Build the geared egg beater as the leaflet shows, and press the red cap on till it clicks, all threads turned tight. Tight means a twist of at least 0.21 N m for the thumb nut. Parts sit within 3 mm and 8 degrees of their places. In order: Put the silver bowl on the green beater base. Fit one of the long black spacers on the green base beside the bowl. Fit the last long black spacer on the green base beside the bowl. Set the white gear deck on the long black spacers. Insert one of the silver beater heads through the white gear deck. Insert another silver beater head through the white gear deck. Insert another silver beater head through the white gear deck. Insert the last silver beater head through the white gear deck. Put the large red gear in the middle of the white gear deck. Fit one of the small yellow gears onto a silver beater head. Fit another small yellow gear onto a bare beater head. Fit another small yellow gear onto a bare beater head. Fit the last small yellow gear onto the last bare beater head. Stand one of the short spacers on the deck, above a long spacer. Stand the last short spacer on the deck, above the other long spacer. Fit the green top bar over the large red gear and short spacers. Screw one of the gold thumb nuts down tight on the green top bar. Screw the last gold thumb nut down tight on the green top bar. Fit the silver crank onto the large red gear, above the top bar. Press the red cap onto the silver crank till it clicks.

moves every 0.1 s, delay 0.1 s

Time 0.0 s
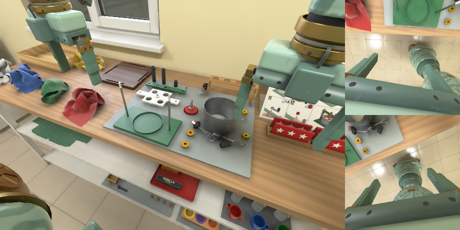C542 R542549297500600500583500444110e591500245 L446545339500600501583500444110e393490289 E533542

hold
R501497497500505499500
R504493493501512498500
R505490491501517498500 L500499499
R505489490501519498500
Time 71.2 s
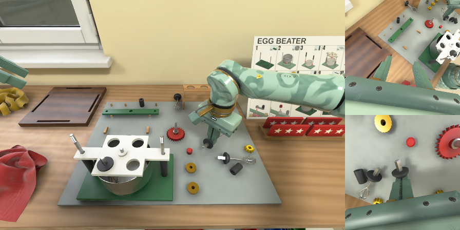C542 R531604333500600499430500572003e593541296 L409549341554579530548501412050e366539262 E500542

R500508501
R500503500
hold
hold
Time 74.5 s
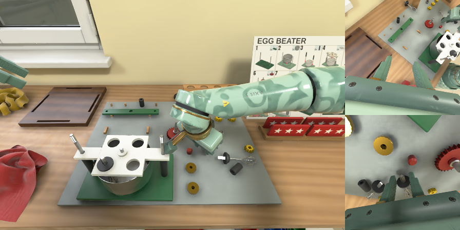C542 R524603328526593525431500572030e578534302 L409549341554579530548501412050e366539262 E500542

R501502500
hold
R500499499500500500470
hold
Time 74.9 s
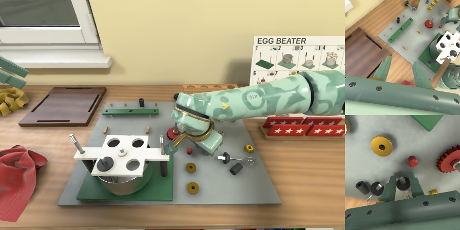C542 R525604328526593525431500572030e578535302 L409549341554579530548501412050e366539262 E500542

hold
R500500500
hold
hold
R500490500
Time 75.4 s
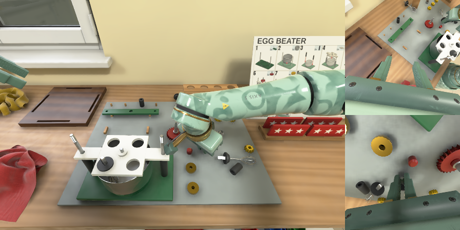C542 R525604328527593525431500572010e578535302 L409549341554579530548501412050e366539262 E500542

R500480498499499501500
R501470491496498503500
R502464484492497506500
R502459479489496508500
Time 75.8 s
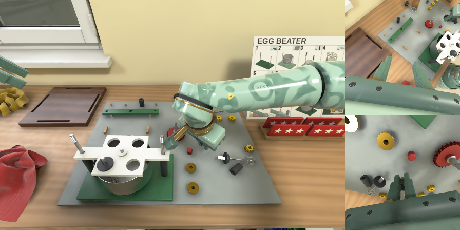C542 R525595326523595522429501571010e583528299 L409549341554578530548501412050e367539262 E500542

R502456475487495510500
R502455473486494511500
R502454472485494511500
R502454472485494510500
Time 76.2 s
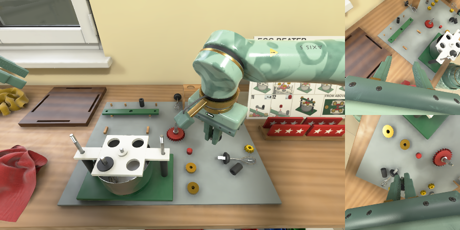C542 R525576315506600505424502564010e592522294 L409549341554578530548501412050e366539262 E500542

R502454473485495510500
R501455472485495511500
R498458472485494511500
R491463472484494510500
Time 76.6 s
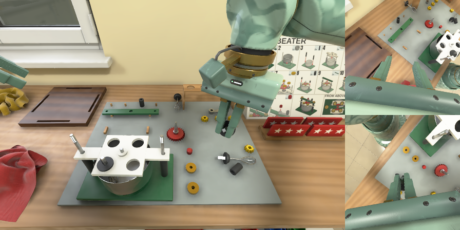C542 R525556303490598484418501557010e597519290 L409549341554579530548501412050e366539262 E500542

R483469472484494510500
R475477472484494509500
R469484472484494509500
R462490474484495509500
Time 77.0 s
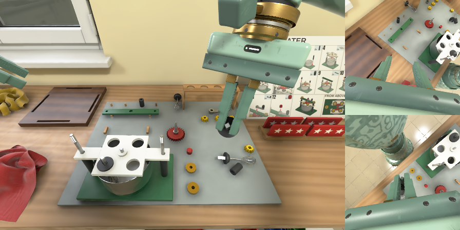C542 R517545292479590461413502549010e591521294 L409549341554579530548501412050e366539262 E500542

R457495477483495509500
R456499483483494508500
R458500492484494508500
R460502503484495507500
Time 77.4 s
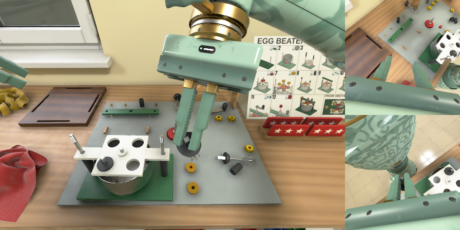C542 R499543284474574438409501541010e576529302 L409549341554579530548501412050e367539262 E500542

R461504512483495507500
R463507522483495507500
R467509529484495506500
R473513527487496505500
